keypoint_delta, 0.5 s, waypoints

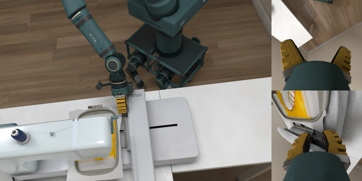R -128 889 436, 6 79 -61, -7 62 79, 33. L 443 571 770, 0 100 0, 64 0 77, 87. Camera 1007, -7 86 50, 100 8 0

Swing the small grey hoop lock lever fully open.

R502476484500498500501494491 L500500500503500503497500496
